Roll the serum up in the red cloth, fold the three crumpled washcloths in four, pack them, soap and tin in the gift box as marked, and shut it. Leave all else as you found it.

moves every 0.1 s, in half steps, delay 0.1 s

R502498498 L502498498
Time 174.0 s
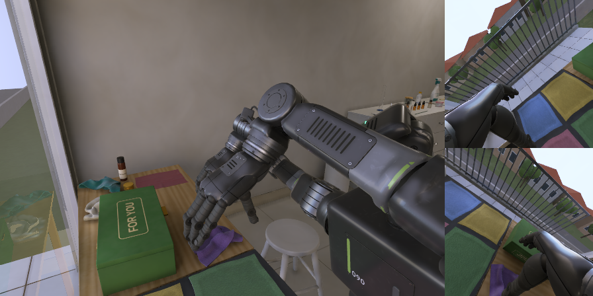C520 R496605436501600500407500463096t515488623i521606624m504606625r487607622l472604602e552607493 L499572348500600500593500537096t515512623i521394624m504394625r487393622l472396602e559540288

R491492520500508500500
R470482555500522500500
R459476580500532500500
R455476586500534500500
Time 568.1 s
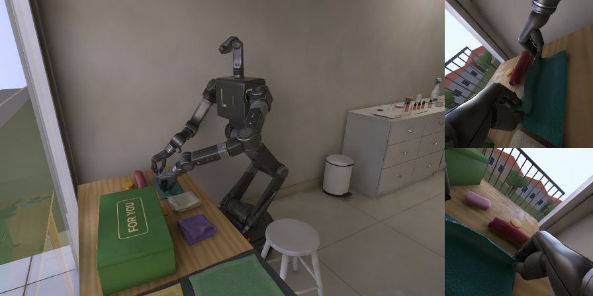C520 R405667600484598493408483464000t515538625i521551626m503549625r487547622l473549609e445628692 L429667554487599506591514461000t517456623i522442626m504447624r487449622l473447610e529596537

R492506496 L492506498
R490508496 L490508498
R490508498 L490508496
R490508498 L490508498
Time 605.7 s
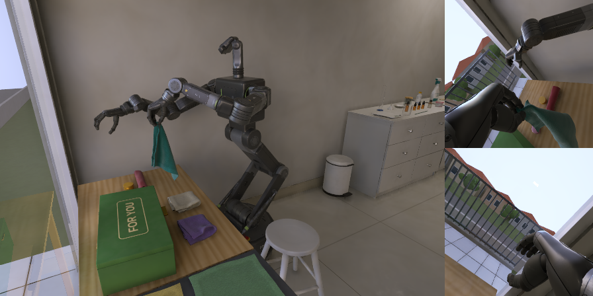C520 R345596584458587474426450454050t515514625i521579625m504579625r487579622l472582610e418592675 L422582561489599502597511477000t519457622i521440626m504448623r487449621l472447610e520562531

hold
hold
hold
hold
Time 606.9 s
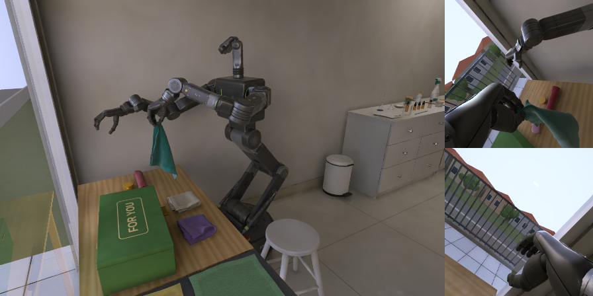C520 R345596584458587474426450454050t515514625i521579625m504579625r487579622l472582610e418592675 L422582561489599502597511477000t519457622i521440626m504448623r487449621l472447610e520562531

hold
hold
hold
hold
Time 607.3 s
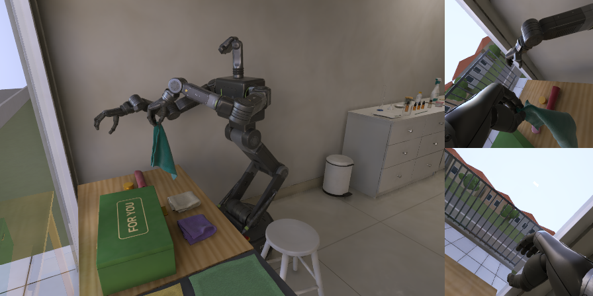C520 R345596584458587474426450454050t515514625i521579625m504579625r487579622l472582610e418592675 L422582561489599502597511477000t519457622i521440626m504448623r487449621l472447610e520562531

hold
hold
hold
hold
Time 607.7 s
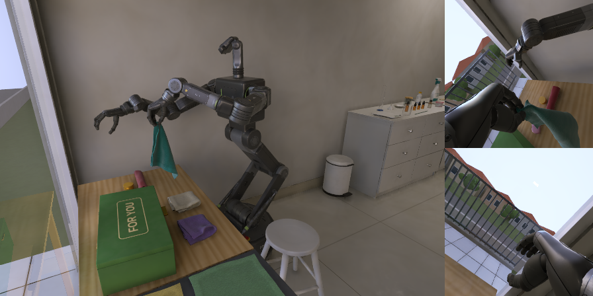C520 R345596584458587474426450454050t515514625i521579625m504579625r487579622l472582610e418592675 L422582561489599502597511477000t519457622i521440626m504448623r487449621l472447610e520562531

hold
hold
hold
hold
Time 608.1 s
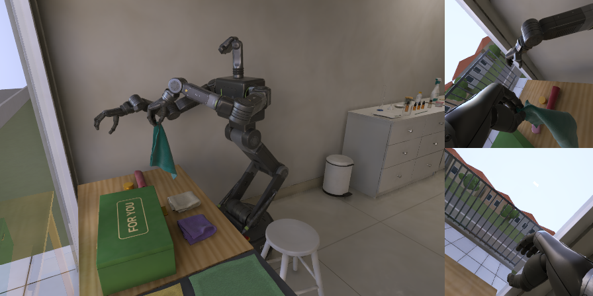C520 R345596584458587474426450454050t515514625i521579625m504579625r487579622l472582610e418592675 L422582561489599502597511477000t519457622i521440626m504448623r487449621l472447610e520562531

hold
hold
hold
hold
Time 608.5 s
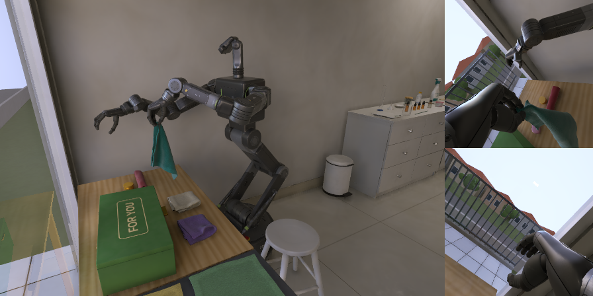C520 R345596584458587474426450454050t515514625i521579625m504579625r487579622l472582610e418592675 L422582561489599502597511477000t519457622i521440626m504448623r487449621l472447610e520562531

hold
hold
hold
hold
hold
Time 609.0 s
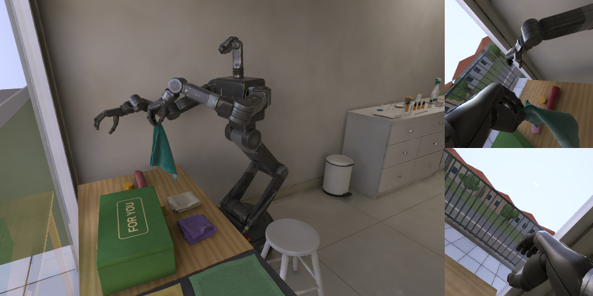C520 R345596584458587474426450454050t515514625i521579625m504579625r487579622l472582610e418592675 L422582561489599502597511477000t519457622i521440626m504448623r487449621l472447610e520562531

hold
hold
hold
hold
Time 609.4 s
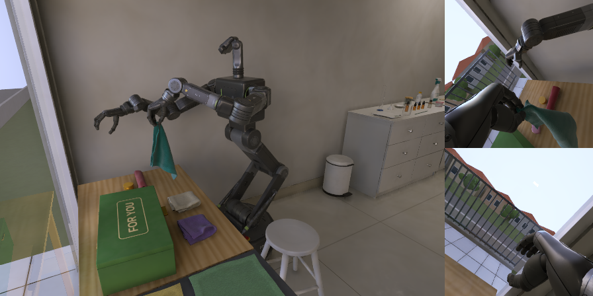C520 R345596584458587474426450454050t515514625i521579625m504579625r487579622l472582610e418592675 L422582561489599502597511477000t519457622i521440626m504448623r487449621l472447610e520562531

hold
hold
hold
hold
hold
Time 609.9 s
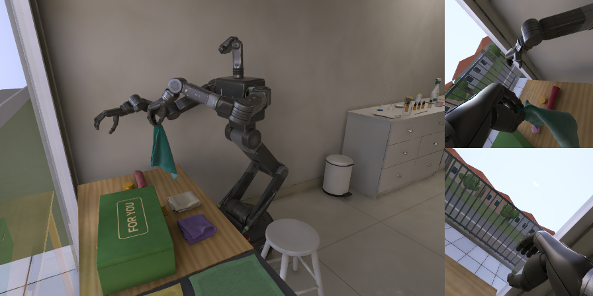C520 R345596584458587474426450454050t515514625i521579625m504579625r487579622l472582610e418592675 L422582561489599502597511477000t519457622i521440626m504448623r487449621l472447610e520562531

hold
R516504495500490498500e496498510 L502498500500510500500
R532510489502480498500l500499500 L502498500500520500500
R537514487502474498500 L500496500502526500500
R537514485502474498500t500502500i500499500 L500496498502526502500
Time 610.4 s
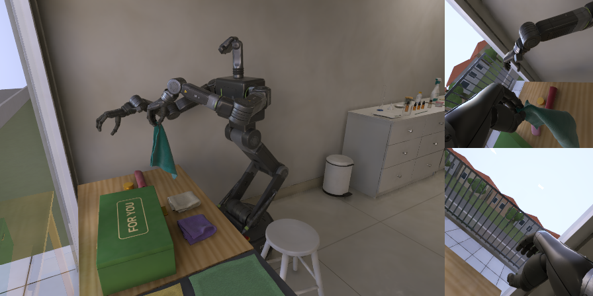C520 R350598582462588470432452445050t515514625i521579625m504579625r487579622l472581609e417592678 L422582561490599504593511466000t519457622i521440626m504448623r487449621l472447610e519563532

R537514485502474498500t500501500m500499500 L502498498500524502500
R539512484502474498500r500499500 L502498500500524502500
R537512487502476498500 L500498500500524502500
R537514485502474498500l500499500 L500498498500526500500
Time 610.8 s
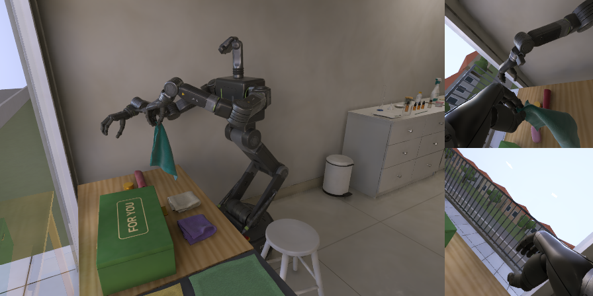C520 R359602578469589465442454433048t515515625i521578625m504578625r487579622l472581609e417594681 L421582560489599506585512449000t519457622i520440626m504449623r487449621l472447610e518564533

R537514485502474498500 L500498498500526500500
R535514485502474498500t500502500i500499500 L500498500502524500500
R537514485502474498500t500501500m500499500 L502498500502524502500
R537514485504476498500r500499500 L502496498500524502500
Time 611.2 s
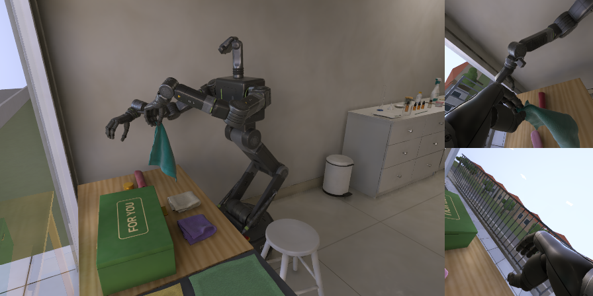C520 R365605575477589462454455423047t515516625i521578625m504578625r487579622l472580609e417594682 L421582560490599509576513436000t519457622i520440626m504449623r487449621l472447610e515565534

R537512485504476498500 L502498498500524502500r500501500
R535512485502476498500 L500496500500524500500
R522506491500484498500 L500498502500514500500
hold
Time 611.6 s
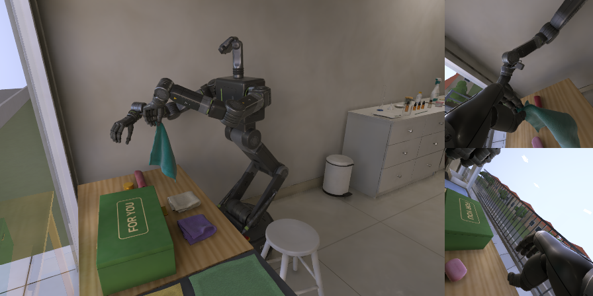C520 R373608571485591460468458415046t515516625i521578625m504578625r487578622l472580609e417593681 L421582560491599510564514424000t520457622i520440626m504450623r487450621l472447610e510565536

L504498502500500500500
hold
hold
hold
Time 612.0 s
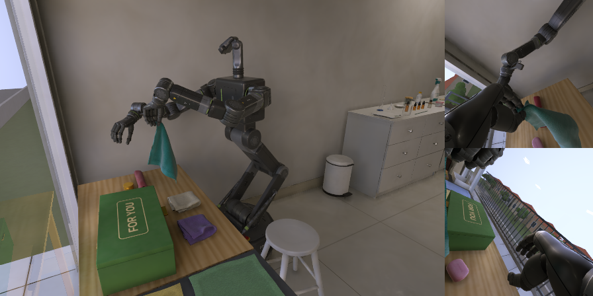C520 R373608571486591460468458415046t515516625i521578625m504577625r487578622l472580609e417593681 L421582560491599510564514424000t520457622i520440626m504450623r487450621l472447610e510565537

hold
hold
hold
hold
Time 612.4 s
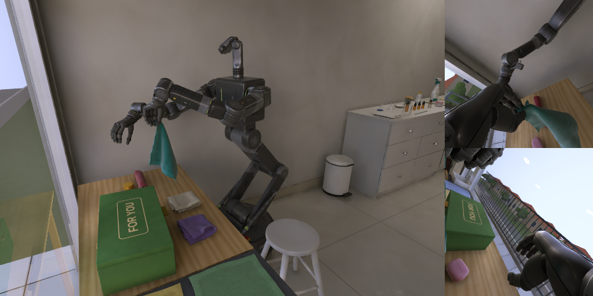C520 R373608571486591460468458415046t515516625i521578625m504577625r487578622l472580609e417593681 L421582560491599511564514424000t520457622i520440626m504450623r487450621l472447610e510565537

hold
hold
hold
hold
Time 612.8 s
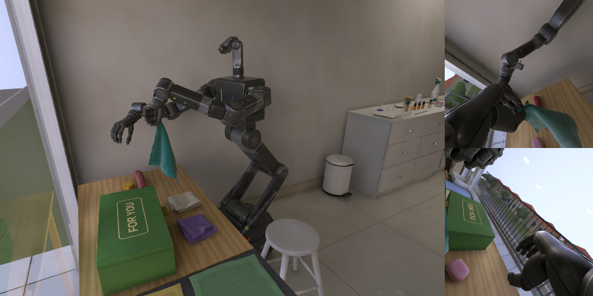C520 R373608571486591460468458415046t515516625i521578625m504577625r487578622l472580609e417593681 L421582560491599510564514424000t520457622i520440626m504450623r487450621l472447610e510565537

hold
hold
hold
hold
